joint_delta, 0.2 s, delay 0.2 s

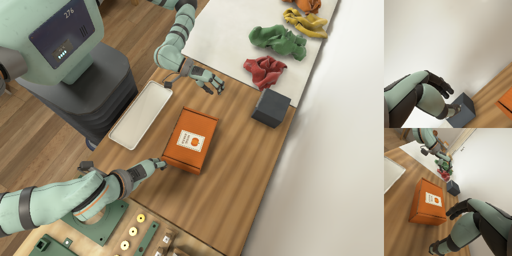R joints 82 81 -81 108 127 -45 -17, 481 -206 194, 4 7 -100, 46 88 8, 61, tips 13 2 105, 17 76 106, 4 76 105. L joints 47 48 -59 125 16 -105 117, 519 151 160, 64 8 -76, -76 -10 -65, 22, tips 13 -22 105, 18 -56 105, 3 -57 105. Torso joints 292. Base. Camera 608 -256 780, -14 36 -92, 87 48 6

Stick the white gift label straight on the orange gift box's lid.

done
